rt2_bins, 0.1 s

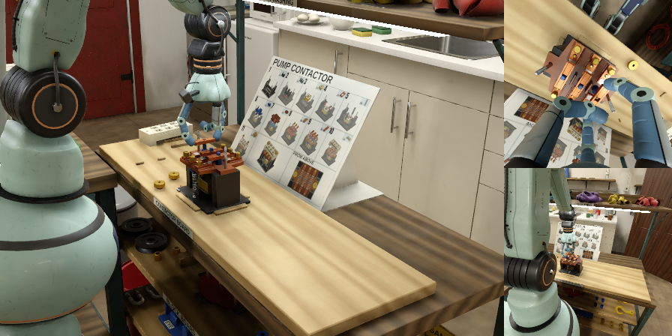R 321 40 159, -3 -1 -100, -5 100 -1, 45, tips 0 20 113, 32 17 148, -31 17 148. Base. Camera -238 -1069 589, 48 79 -37, 86 -52 0

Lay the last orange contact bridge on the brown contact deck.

0 128 128 127 128 129 128 201 128 128 128 128 128 128 128 128 128 128 128 128
